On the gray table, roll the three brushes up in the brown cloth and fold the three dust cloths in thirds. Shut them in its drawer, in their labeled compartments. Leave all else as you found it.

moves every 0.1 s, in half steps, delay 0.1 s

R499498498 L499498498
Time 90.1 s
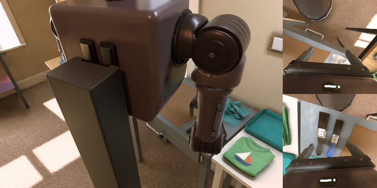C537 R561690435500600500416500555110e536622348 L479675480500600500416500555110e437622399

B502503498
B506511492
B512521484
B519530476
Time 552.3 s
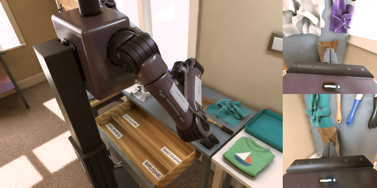C537 R554670464539587530431549447002e529630367 L514670516540587530570450552002e446567545

R467540467490500513500e466518502 L466540469490500513500
R467540467489500514500e454526500 L464540468490500513500
R464540468489500514500e442528501 L466540466490500513500
R463542466490500513500e440522492 L463542466490500513500
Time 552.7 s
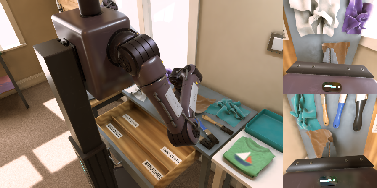C537 R546680456529593522426537444002e517636366 L506680508529593522574463556002e449573544

R463544466490500513500e448514486 L461542468490500513500
R463544466492500511500e465506483 L461542468490500513500
R463544466490500510500e482502484 L460544467490500513500
R463544466490500513500 L461544468492500511500e500536493
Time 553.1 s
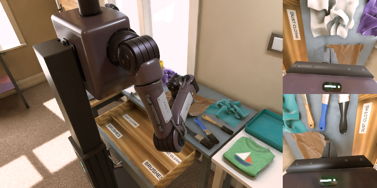C537 R538689450521596516423527442002e509637363 L499689502521596516577473558002e451577543

R461544468490500513500 L461544468490500513500e489546494
R462544471490500513500 L465542470490500513500e489544494
R468540476490500513500 L468538476490500513500
R481524485494500508500 L481522485494500508500
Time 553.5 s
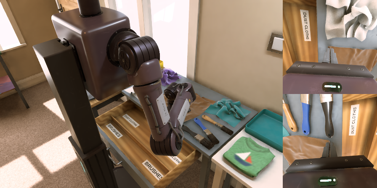C537 R530699443512599509421515440002e506637360 L491699495512599509579485559002e449586541

R495508494498500503500
R500500497 L498500499
hold
hold
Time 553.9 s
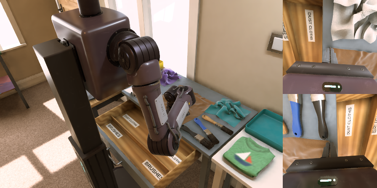C537 R528702442508599506421510440002e504638361 L489702494509599506579489560002e450588541

hold
R498500499500500500521
hold
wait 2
R498498499
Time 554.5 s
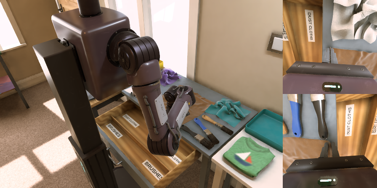C537 R528702442508599506421510440023e504638361 L489702494509599506579489560002e450588541

hold
hold
hold
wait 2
R498484499e472508514
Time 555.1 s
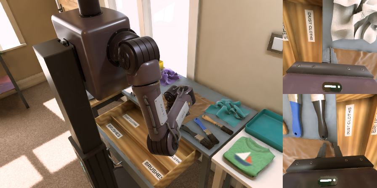C537 R528702442508599506421510440023e504638362 L489702494509599506579489560002e450588541

R500470497e432518536
R498464496501500498500e404520553
R498468496e398512558
R499482494e435502539
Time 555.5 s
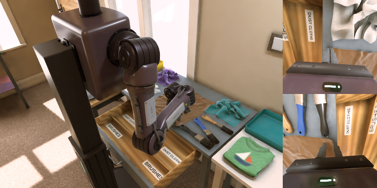C537 R528695441508599507421511440023e486642371 L489702494509599506579489560002e450588541

R499494494e481498515
Re502498504
hold
R498500499
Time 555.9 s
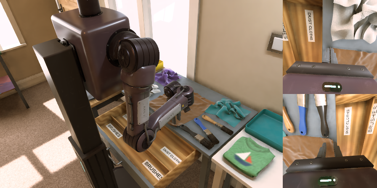C537 R528694441509599507421511440023e483642372 L489702494509599506579489560002e450588541

R497500500500500500500
hold
Re495498494
Re493494480
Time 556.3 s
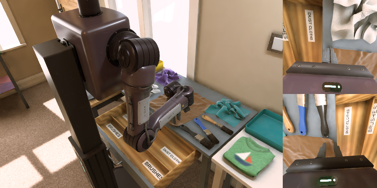C537 R528694441509599507421511440023e483642372 L489702494509599506579489560002e450588541

Re491492476
Re494492475
Re494494478
Re496494479
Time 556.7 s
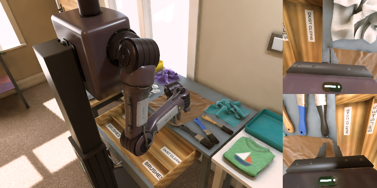C537 R528694441508599506421510440023e481640367 L489702494509599506579489560002e450588541

Re496492479
R498498499e497492480
Re498494483
Re499496484
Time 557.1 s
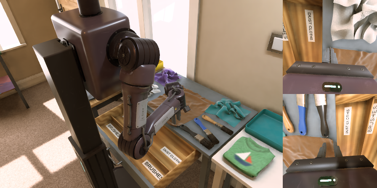C537 R528694441508599507421511440023e479638362 L489702494509599506579489560002e450588541

hold
R501498496500500500527e497496490
R520490480e479496501
R536482462499500502500e461498521
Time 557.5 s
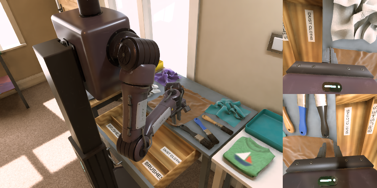C537 R530693439508599506421510440026e477638360 L489702494509599506579489560002e450588541

R544478456e458500536
R544480453497500500500
R544494453496500502500
R541508456496500505500
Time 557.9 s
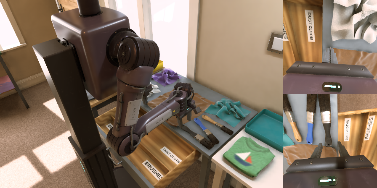C537 R540690429506600505421508440050e469638369 L489702494509599506579489560002e450588541

R540514458498500503500
R541514456496500502500
R540514455496500502500
R536512460498500503500
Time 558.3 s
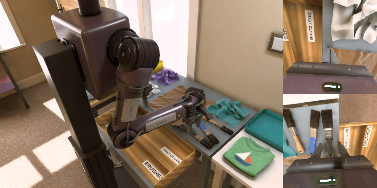C537 R548693421504600503421505439050e468639375 L489702494509599506579489560002e450588541

R522508474
R507502490
R500498497
hold
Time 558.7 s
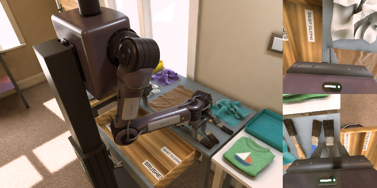C537 R552695417502600502421503439050e470639379 L489702494509599506579489560002e450588541

R498500499
R500510497500502500500
R502520497499502502500
R502524497
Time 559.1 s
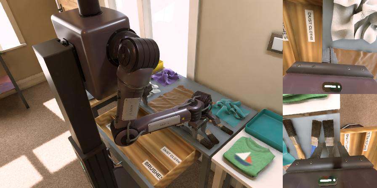C537 R552696416502600502420503440050e470639378 L489702494509599506579489560002e450588541

R502524497499500502500
R501524496
R502522497499500502500
R501514498
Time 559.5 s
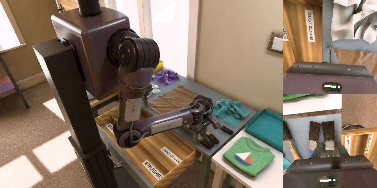C537 R553703416500600500420501440050e473640376 L489702494509599506579489560002e450588541

hold
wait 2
R498498499500500500497
hold
hold
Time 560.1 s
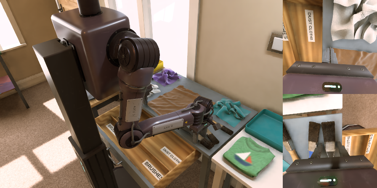C537 R553703416500600500420500440049e474640376 L489702494509599506579489560002e450588541

R498500499500500500497
R498500499500500500497
R498498499500500500497
R498498499500500500497
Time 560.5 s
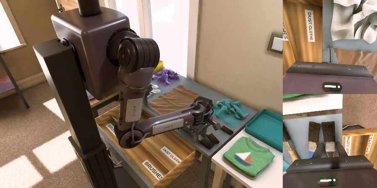C537 R553703416500600500420500440043e474640376 L489702494509599506579489560002e450588541

R498498499500500500497
R498500499500500500497
R498500499500500500497
R498498499500500500497
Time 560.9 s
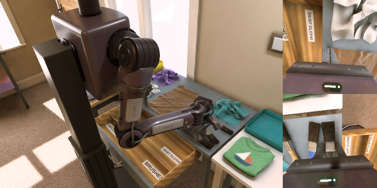C537 R553703416500600500420500440037e474640376 L489702494509599506579489560002e450588541

R498498499500500500497
R498498499500500500497
hold
R500498500501500498497
hold
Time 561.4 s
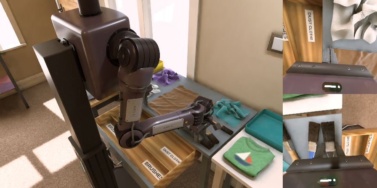C537 R553703416500600500420500440035e474640376 L489702494509599506579489560002e450588541

hold
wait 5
R499470502501500498500
R497444510504500495500
R493452532504500495500
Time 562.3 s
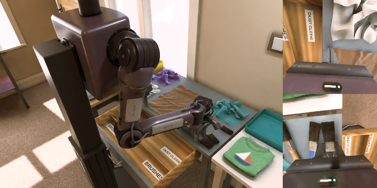C537 R553699417502600501420502440035e472640378 L489702494509599506579489560002e450588541

R489472554504500495500
R490480566
R489482567502500497500
R487482566504500495500
